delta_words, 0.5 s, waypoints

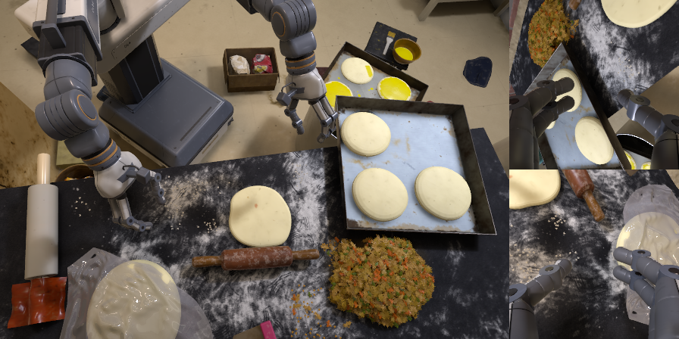R -157 638 141, 39 81 -44, -38 -29 -88, 46, tips 0 -34 145, 12 29 146, -12 29 146. L 190 608 329, 32 78 -54, -62 60 50, 48, tips 0 35 145, 12 -30 146, -12 -30 146. Camera 774, 9 93 35, 100 -9 0

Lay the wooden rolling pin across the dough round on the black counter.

R right 50 down 30 near 30 tipnear 13 ccw 15 tipleft 6 open 10t500497501i500507501m500507501 L left 30 down 40 near 70 tipnear 5 cw 10 tipright 13 open 8t500502501i500494501m500494501
